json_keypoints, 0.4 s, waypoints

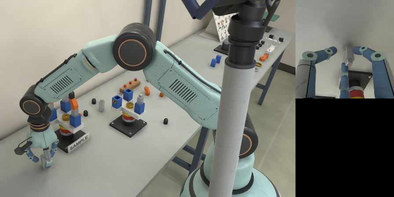R 481 285 851, 0 0 -100, 93 -37 0, 41, tips 0 -29 147, 25 15 147, -24 14 147. Base. Camera -135 672 1609, 43 -70 -57, -81 -58 11
{"arm": {"points": [481.3, 284.7, 970.9, 452.4, 296.2, 851.0, 509.5, 273.5, 850.8], "thumb": [0.0, -28.7, 146.9], "index": [25.3, 14.6, 147.1], "middle": [-24.3, 14.3, 146.8]}, "base": [0.0, 0.0, 0.000]}

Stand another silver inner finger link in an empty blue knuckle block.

{"arm": {"points": [481.3, 284.8, 971.0, 456.4, 294.7, 851.1, 505.6, 275.2, 851.0], "thumb": [0.0, -28.6, 146.9], "index": [18.7, 10.8, 148.3], "middle": [-17.9, 10.5, 148.2]}, "base": [0.0, -0.2, 0.000]}
